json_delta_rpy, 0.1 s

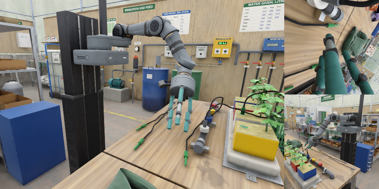R 595 -184 77, 15 -73 -67, 91 -15 38, 52. Base. Camera 724 -691 320, -46 85 -25, 87 49 2

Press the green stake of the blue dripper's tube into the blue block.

{"arm": {"position": {"x": 5.5, "y": -4.0, "z": -4.8}, "rotation": {"roll": 0.0, "pitch": 0.0, "yaw": 0.5}, "grip": 0.17}}
